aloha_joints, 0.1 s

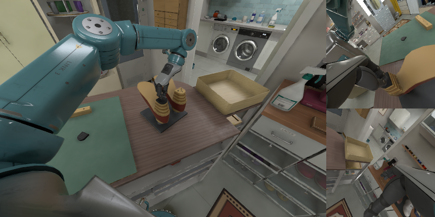R joints 143 75 -94 108 94 -95 34, 417 -380 403, 0 0 -100, 100 0 0, 96, tips 15 -12 123, 21 106 124, 4 106 125. L joints 113 19 -117 58 130 -114 -155, 488 215 194, 1 1 -100, 98 -18 1, 0, tips 15 -42 124, 24 -49 125, 7 -48 124. Torso joints 332. Base. Head 27 45. Camera 130 36 511, 64 32 -70, 45 -89 0
[1.966, 0.323, -2.051, 1.011, 2.270, -1.997, -2.697, 0.00, 0.015, -0.042, 0.124, 0.024, -0.049, 0.125, 0.007, -0.048, 0.124, 2.504, 1.301, -1.644, 1.884, 1.648, -1.653, 0.587, 1.00, 0.015, -0.012, 0.123, 0.021, 0.106, 0.124, 0.004, 0.106, 0.125, 0.332, 0.000, 0.000, 0.000, 0.463, 0.778]

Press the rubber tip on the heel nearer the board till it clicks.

[1.974, 0.352, -2.042, 1.058, 2.273, -1.990, -2.680, 0.00, 0.016, -0.057, 0.118, 0.022, -0.043, 0.122, 0.006, -0.043, 0.122, 2.507, 1.298, -1.642, 1.883, 1.650, -1.657, 0.588, 1.00, 0.015, -0.012, 0.123, 0.021, 0.106, 0.124, 0.004, 0.106, 0.125, 0.331, 0.000, 0.000, 0.000, 0.461, 0.777]
